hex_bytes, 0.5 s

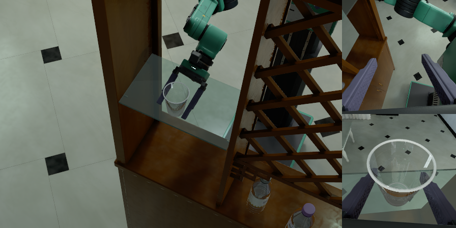R 21 1251 818, -51 50 -70, -81 0 59, 76. L 466 1135 1159, -75 65 12, 15 -1 99, 80. Camera 1695, 1 84 54, 100 -1 0

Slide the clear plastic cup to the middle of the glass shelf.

8027FC7F97FE7F77FA249800800800800800800000
